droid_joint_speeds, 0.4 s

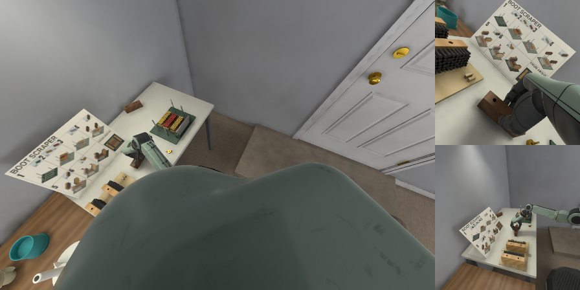R joints -9 17 80 24 -65 -39, 657 187 50, 4 4 -100, 72 69 5, 24, tips 20 34 149, 26 78 150, 6 76 150, -17 74 146. Torso joints 724. Base. Camera 83 -35 890, 39 -25 -89, -55 -83 0

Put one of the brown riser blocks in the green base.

[0.03, -0.02, 0.33, -0.25, -0.18, 0.50, 0.93, 0.000, 0.000, 0.000, 0.000, 0.000, 0.000, 0.000, 0.000, 0.000, 0.000, 0.000, 0.000, 0.000, 0.000, 0.000, 0.000]
